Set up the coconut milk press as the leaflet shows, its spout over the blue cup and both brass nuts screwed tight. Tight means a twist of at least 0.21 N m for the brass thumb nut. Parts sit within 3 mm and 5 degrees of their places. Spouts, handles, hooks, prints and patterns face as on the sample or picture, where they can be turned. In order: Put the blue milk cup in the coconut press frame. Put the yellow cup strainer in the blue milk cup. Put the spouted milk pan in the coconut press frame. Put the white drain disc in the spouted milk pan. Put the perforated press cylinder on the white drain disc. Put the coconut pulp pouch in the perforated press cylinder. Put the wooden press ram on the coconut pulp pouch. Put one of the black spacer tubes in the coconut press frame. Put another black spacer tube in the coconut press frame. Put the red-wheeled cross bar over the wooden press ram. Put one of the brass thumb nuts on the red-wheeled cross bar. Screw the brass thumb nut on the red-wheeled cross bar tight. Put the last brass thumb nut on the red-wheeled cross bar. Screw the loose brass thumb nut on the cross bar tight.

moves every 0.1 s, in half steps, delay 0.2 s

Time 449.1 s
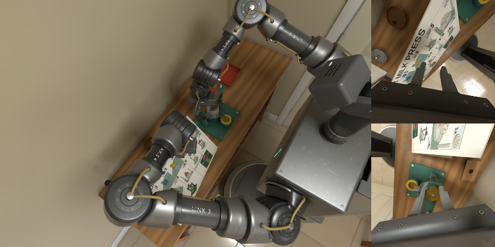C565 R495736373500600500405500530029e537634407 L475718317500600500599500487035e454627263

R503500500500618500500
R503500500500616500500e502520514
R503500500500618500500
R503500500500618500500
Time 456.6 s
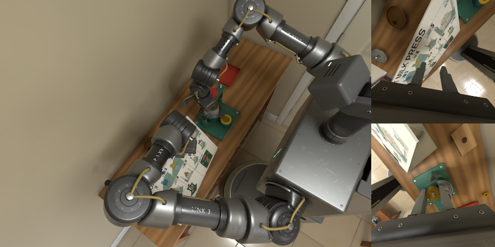C565 R495736374500600500453500588029e537636409 L475718317500600500599500487035e454627263

R503500500500620500500e499522511
R503500500500620500500
R504500499500620500500
R503500497500622500500
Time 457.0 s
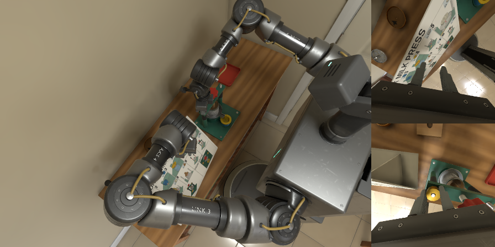C565 R495736374500600500532500595029e537641412 L475718317500600500599500487035e454627263

R503500497500620500500e498514504
R503500497500618500500e499496496
R503500497500620500500
R503500497500622500500e500500500
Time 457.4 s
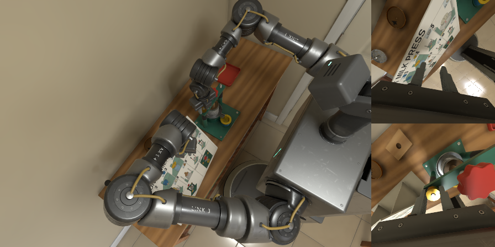C565 R495737374500600500586500550029e537645413 L475718317500600500599500487035e454627263

R503500497500620500500e499498498
R503500497500620500500
R500500497500620500500e499496496
R500500497500620500500
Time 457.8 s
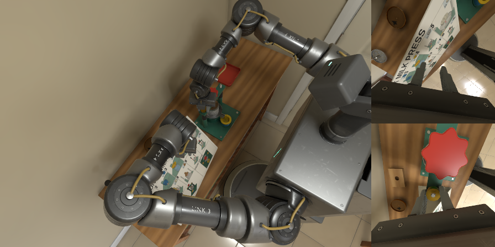C565 R496737374500600500592500461029e536645413 L475718317500600500599500487035e454627263

R500500497500620500500e500502500
R500500497500620500500e500498500
R500500497500606500500
R500500497500588500500
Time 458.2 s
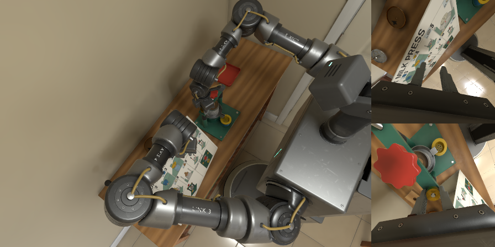C565 R496737374500600500535500406029e536644413 L475718317500600500599500487035e454627263

R500500500500556500500e500508503
hold
hold
hold
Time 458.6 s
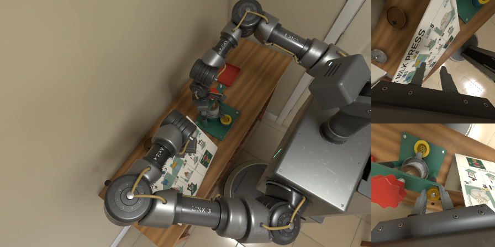C565 R496737374500600500494500400029e536645413 L475718317500600500599500487035e454627263

hold
R500500500500496500511
R500500500500490500500
R500500500500464500500
R500500500500434500500
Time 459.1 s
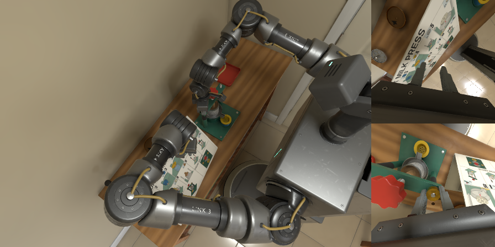C565 R496737374500600500497500400030e536645413 L475718317500600500599500487035e454627263

R500500497500406500500e499478490
R502498499500390500500
R500498500500384500500
R500500500500382500500
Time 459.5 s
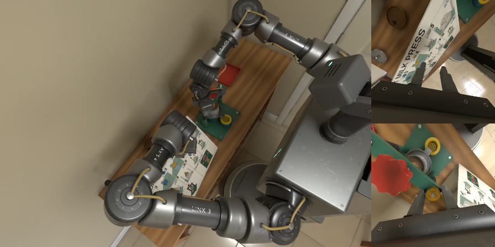C565 R496737374500600500551500414040e536642412 L475718317500600500599500487035e454627263

R500500500500380500500e501474486
R500500500500380500500
R500498500500380500500
R502498499500382500500e500476484
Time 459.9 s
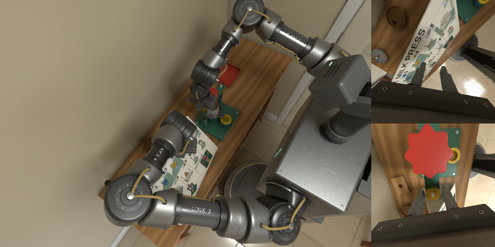C565 R496737374500600500598500478040e536637409 L475718317500600500599500487035e454628263

R500500500500382500500
R501500502500382500500e500474482
R500500500500380500500
R500498500500380500500
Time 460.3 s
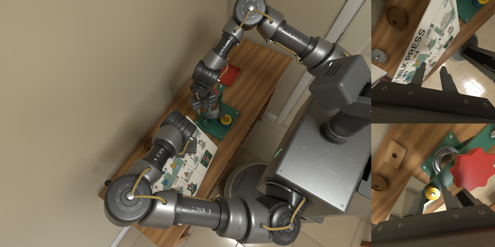C565 R496737374500600500584500555040e536633406 L475718317500600500599500487035e454627263

R500500500500382500500e502476480
R500500500500380500500e501488492
R500500500500380500500
R500500500500380500500e502504509
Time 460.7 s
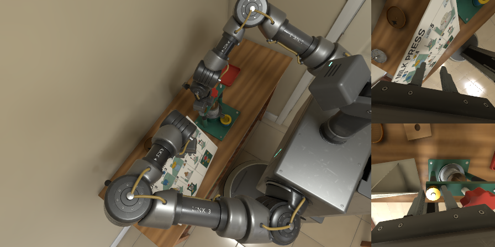C565 R496737373500600500517500599040e537629403 L475718317500600500599500487035e454628263

R501500502500380500500
R501500502500382500500e501500502
R500498500500380500500e502496499
R502500499500382500500e500504503
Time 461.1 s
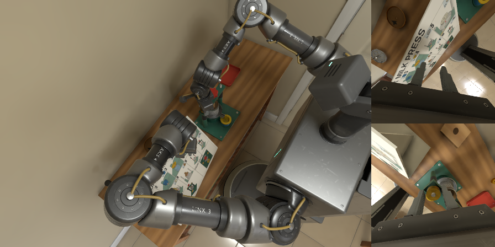C565 R496737374500600500449500586040e537629403 L475718317500600500599500487035e454628263

R502500499500382500500e500502500
R500500500500380500500
R498498501500380500500e500500500
R500498500500382500500
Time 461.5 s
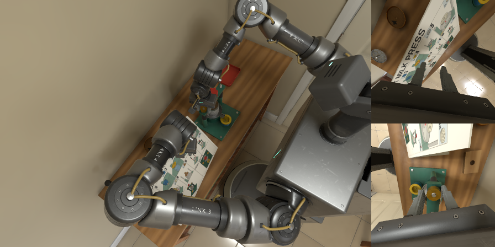C565 R496737374500600500401500512040e537628402 L475718317500600500599500487035e454628263

R502500499499396498500
R500500500500412500485
R500500500500444500500
R500500500500472500500
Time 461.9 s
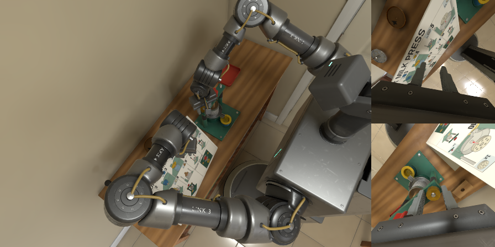C565 R496737373500600500417500443039e537627401 L475718317500600500599500487035e454627263

hold
R500500500500498500500
R500500500500500500493
R500500500500500500504
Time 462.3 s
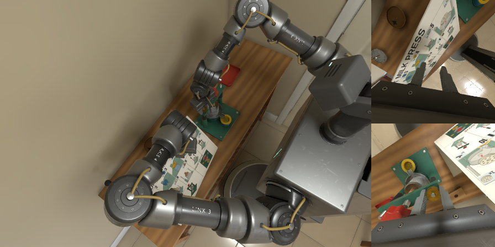C565 R496737374500600500425500434030e537626401 L475718317500600500599500487035e454627263

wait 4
R500500500500532500500
R500500500500566500500
R500500500500596500500
R500500500500610500500
R500500500500618500500e500520518
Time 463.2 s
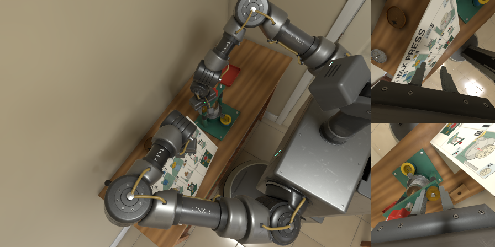C565 R496737373500600500410500457030e537629403 L475718317500600500599500487035e454627263

R501500502500620500500
R501500502500622500500
R503500500500620500500
R503500500500620500500
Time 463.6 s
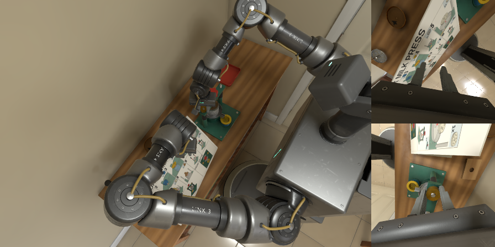C565 R495737373500600500406500535030e537633407 L475718317500600500599500487035e454627263

R503500500500620500500e499520511
R503500500500622500500
R503500500500622500500
R503500500500620500500
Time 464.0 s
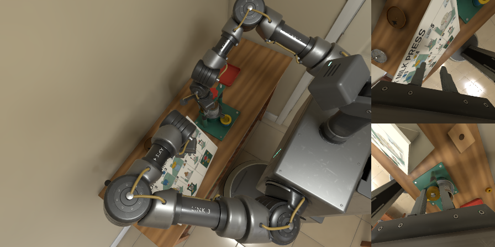C565 R495737374500600500452500588030e537637409 L475718317500600500599500487035e454627263

R503500500500620500500
R504500499500620500500
R503500497500622500500e499520508
R503500497500622500500e500514506
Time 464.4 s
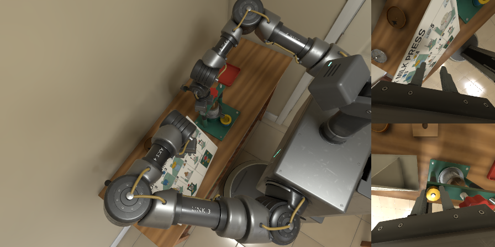C565 R495737374500600500541500591030e536643412 L475718317500600500599500487035e454627263

R503500497500620500500e500500500
R503500497500620500500
R503500497500620500500e500498500
R503500497498622501500e501498502
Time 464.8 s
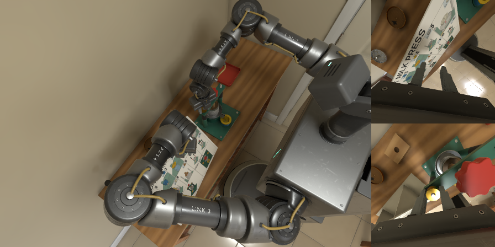C565 R495737374500600501595500532030e536645413 L475718317500600500599500487035e454627263

R503500497498620501500e501498502
R500500497500620500500e500494497
R500500497500620500500
R500500497500620500500e500500500
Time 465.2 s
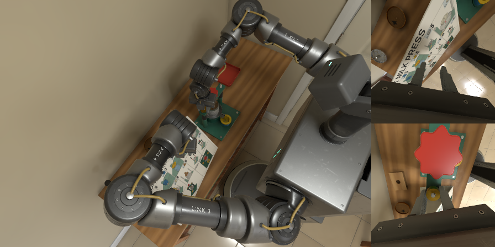C565 R496737374500600500588500452030e536644413 L475718317500600500599500487035e454627263

R500500497500620500500e500498500
R500500497500608500500
R500500497500590500500
R502500499500554500500
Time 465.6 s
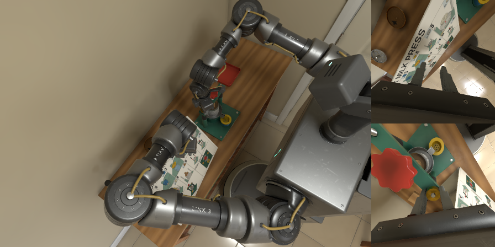C565 R496737374500600500526500404030e536645413 L475718317500600500599500487035e454627263

hold
R500500500500504500500
hold
hold
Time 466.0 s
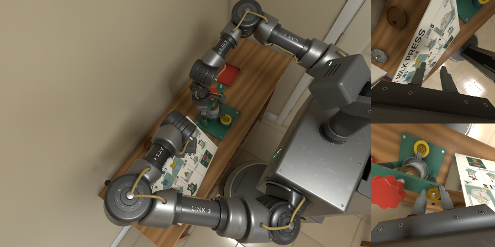C565 R496737374500600500494500400030e536646413 L475718317500600500599500487035e454627263

R500500500500498500510
R500500500500490500500
R500500500500464500500e500486494
R500500500500434500500
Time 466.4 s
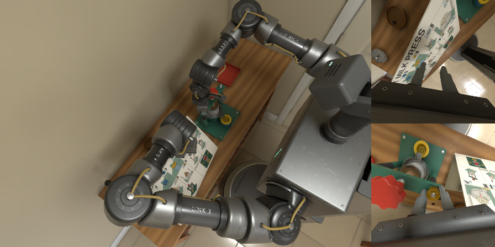C565 R496737374500600500496500400038e536646413 L475718317500600500599500487035e454627263

R500498500500408500500
R502500499500392500500
R500500500500386500500e501474489
R500500500500382500500
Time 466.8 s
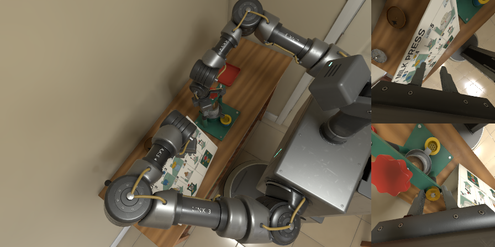C565 R496737374500600500541500409040e536644412 L475718317500600500599500487035e454627263

R500498500500382500500
R502498499500380500500
R502500499500382500500e501474486
R500500500500382500500
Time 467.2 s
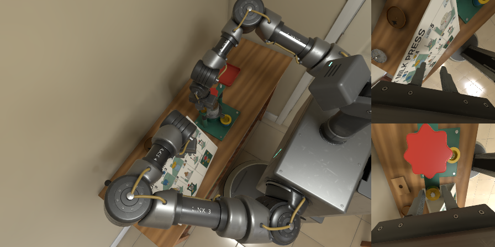C565 R496737374500600500597500476040e536638410 L475718317500600500599500487035e454627263

R501500502500384500500
R500498500500382500500e501474483
R500500500500382500500
R500500500500380500500
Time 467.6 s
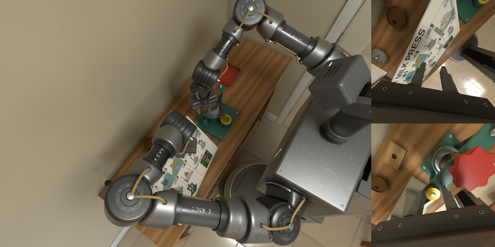C565 R496737374500600500590500544040e536635407 L475718317500600500599500487035e454627263

R500500500500382500500e500476482
R501498502500382500500e501484489
R500500500500382500500
R500500500500382500500e501502504
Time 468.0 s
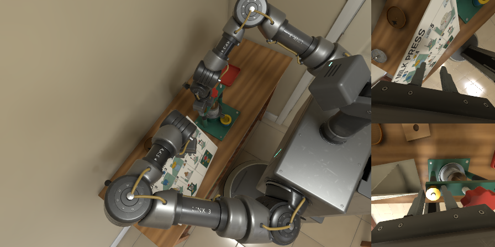C565 R496737374500600500521500598040e536629403 L475718317500600500599500487035e454627263

R500500500500382500500
R500500500500382500500e501500502
R500500500500382500500e501500502
R500498500500386500500
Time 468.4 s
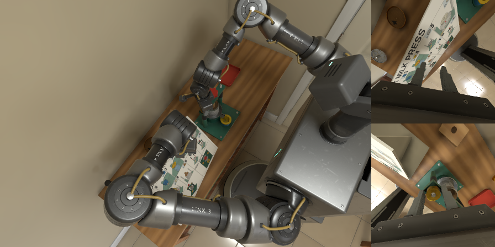C565 R496737374500600500444500583040e536629402 L475718317500600500599500487035e454627263

R501500502500396500500e501502504
R502500499500410500485
R502500499499444498500
R500498500500472500500
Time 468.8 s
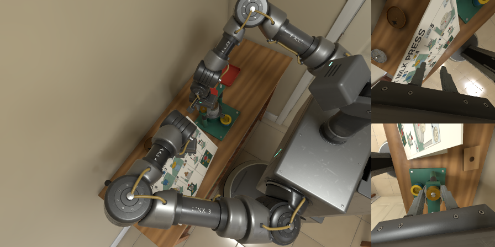C565 R496737373500600500404500526040e537629403 L475718317500600500599500487035e454627263

hold
hold
hold
R502500499500500500492
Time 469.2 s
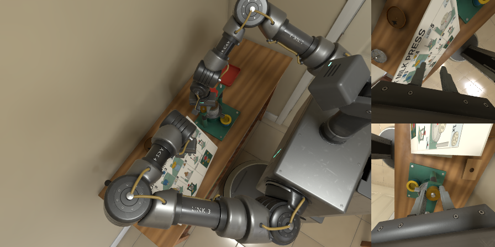C565 R495737374500600500401500514031e537628402 L475718317500600500599500487035e454627263

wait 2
R502500499500530500500
R502500499500564500500
R502500499500594500500
R503500500500606500500
R503500500500614500500
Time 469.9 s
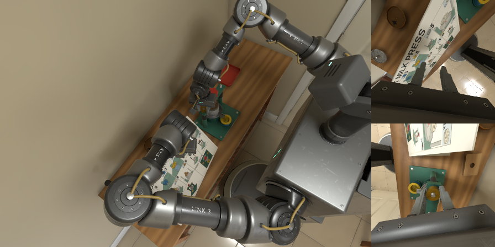C565 R495737374500600500408500540031e537631404 L475718317500600500599500487035e454627263

R503500500500616500500
R503500500500618500500
R502500499500616500500
R502500499500618500500e499520511
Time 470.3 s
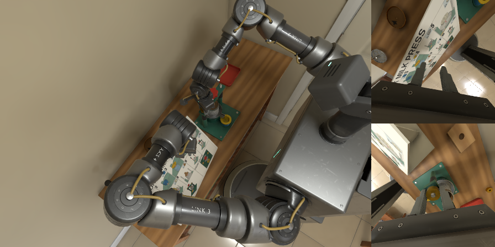C565 R495737374500600500461500592031e537636408 L475718317500600500599500487035e454627263

R502500499500618500500
R502500499500616500500
R502500499500616500500
R502500499500616500500
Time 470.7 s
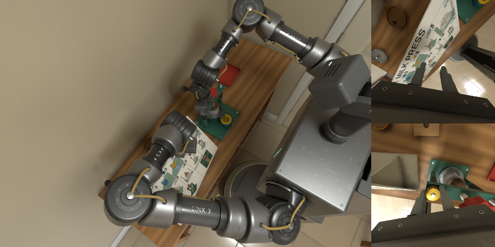C565 R495737374500600500538500593031e536640411 L475718317500600500599500487035e454627263

R502500499500616500500
R502500499500616500500e501520510
R502500499500608500500e500498500
R502500499500592500500
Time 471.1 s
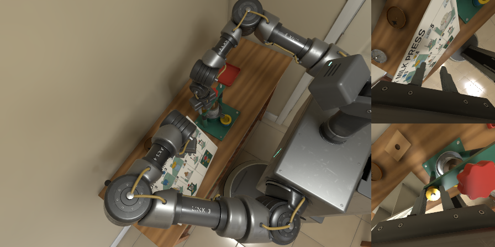C565 R495737374500600500588500547031e536644412 L475718317500600500599500487035e454627263

R502500499500572500500e501498502
R502500499500560500500
R502500499500558500500
R502500499500558500500e500494497
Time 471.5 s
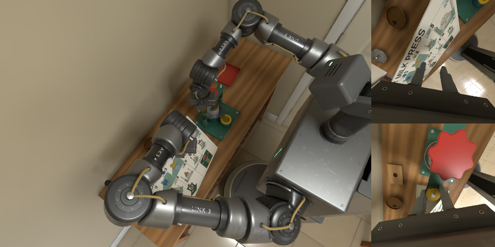C565 R495737374500600500598500481031e536645413 L475718317500600500599500487035e454627263

R502500499500558500500
R502500499500558500500e500494497
R502500499500556500500
R501500502500482500500
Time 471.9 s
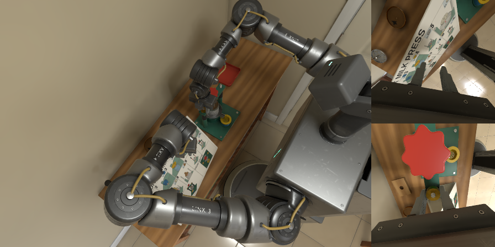C565 R495737374500600500584500446031e536644413 L475718317500600500599500487035e454627263

R501500502500460500500
hold
hold
hold
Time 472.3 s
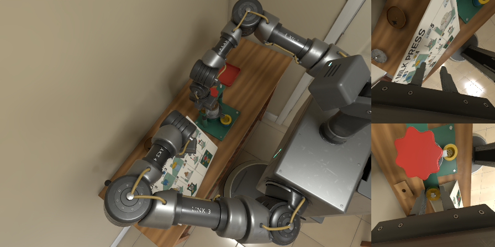C565 R496737374500600500585500448031e536644412 L475718317500600500599500487035e454627263

R500500500500504500500
R500500500500510500500
hold
R500500500500508500500
hold
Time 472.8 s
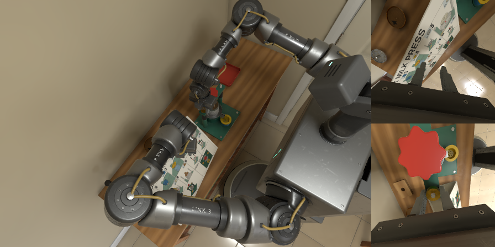C565 R495737374500600500584500446031e536644412 L475718317500600500599500487035e454627263

hold
R500500500500504500510
R500500500500504500509
hold
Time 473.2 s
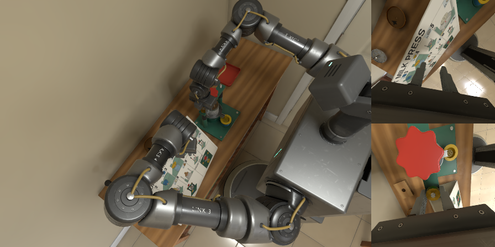C565 R495737374500600500584500445031e536644412 L475718317500600500599500487035e454627263

hold
R500496500
R502482499500500500500
R501462502500496500510
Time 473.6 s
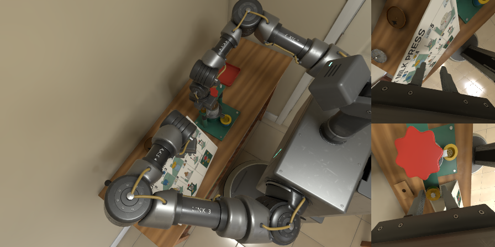C565 R495737374500600500583500444040e536644412 L475718317500600500599500487035e454627263

R502434514505486496500e514440488
R502416533509474495500e520412478
R500420565513466494500e528414484
R502442592515464493500
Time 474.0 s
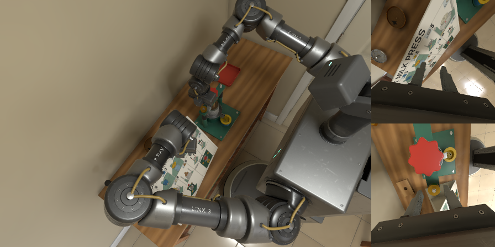C565 R496726377502600503588500452050e539634411 L475718317500600500599500487035e454627263

R502472614515462493500
R498500622515462496500
R497530620516462497500
R494548613516462497500
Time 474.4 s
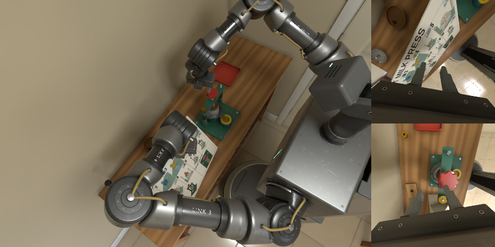C565 R496719397504599513597500475050e544626413 L475718316500600500599500487035e454628263

R493564603517462499500
R492574596516462500500
R490582590517464501500e500564537
R490586590515464503500e505580546
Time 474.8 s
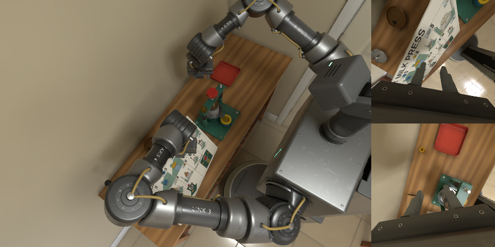C565 R494730418500597524600500501050e545632418 L475718316500600500599500487035e454628263

R490590587517462504500e513590552
R490588587517462504500e522594554
R489586583515462506500e531600555
R487586584516464507500e537596550
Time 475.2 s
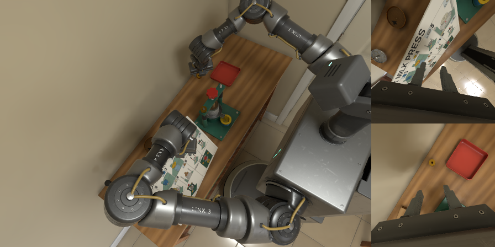C565 R492747435492594533597499526050e547649427 L475718317500600500599500487035e454627263

R488588581515464508500e536582540
R486588580515464508500e537582534
R490584566512466508500
R492576549511472509500e531568521
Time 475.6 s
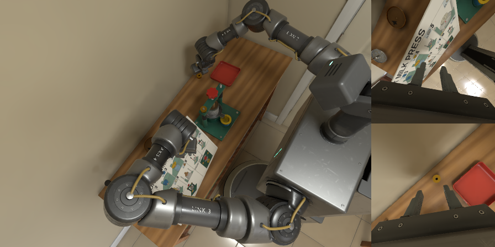C565 R490762450481590538589499546050e552662434 L475718317500600500599500487035e454627263

R494556526506480508500e524552513
R498540510504490505500e516542507
R498520501e507524502
R499508498501498502500
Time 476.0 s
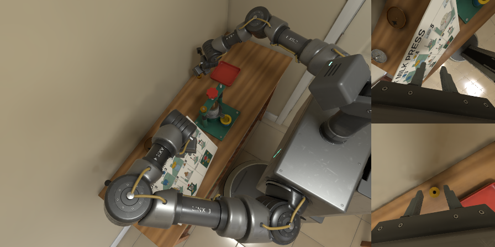C565 R489775459471587539579499561050e557675438 L475718317500600500599500487035e454627263

hold
hold
hold
R500510500
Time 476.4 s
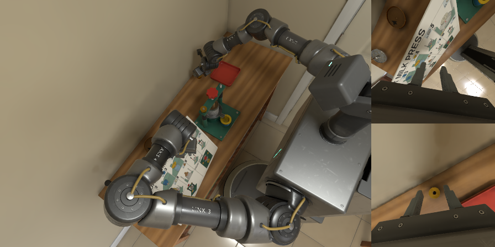C565 R489777459470587540579499562050e558678438 L475718317500600500599500487035e454627263

R499522498
R499534498
R499538498498500501500
R500532500
R502522499
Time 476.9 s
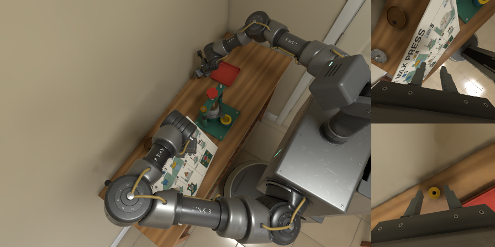C565 R488782459470587540579499562050e558682437 L475718317500600500599500487035e454627263

R500510500
R502506499
hold
hold
